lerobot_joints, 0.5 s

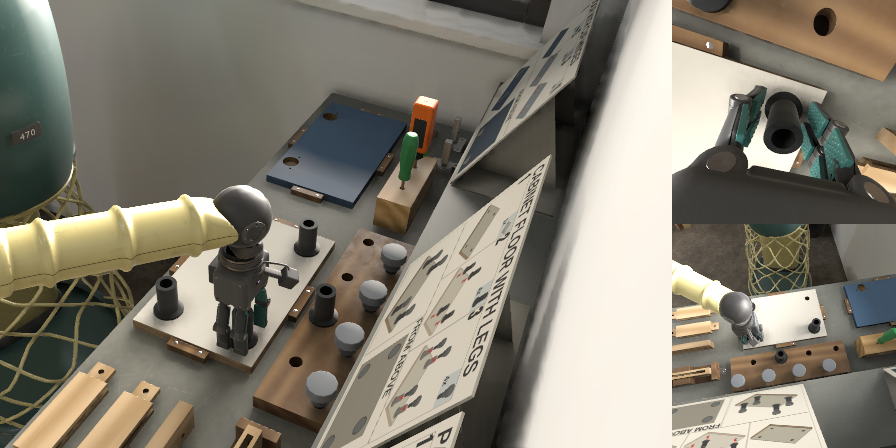R joints 98 28 80 98 95 82 -126, 748 -3 44, 1 1 -100, 27 -96 0, 54. Torso joints 548. Camera 1275 -552 894, -43 64 -63, 79 61 9
{"j1.pos": 97.6, "j2.pos": 28.2, "j3.pos": 80.1, "j4.pos": 98.2, "j5.pos": 95.4, "j6.pos": 82.4, "j7.pos": -126.4, "grip.pos": 48, "t1.pos": 547.8}

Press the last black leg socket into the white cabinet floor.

{"j1.pos": 98.8, "j2.pos": 28.3, "j3.pos": 81.7, "j4.pos": 98.2, "j5.pos": 96.8, "j6.pos": 84.4, "j7.pos": -126.5, "grip.pos": 48, "t1.pos": 548.0}
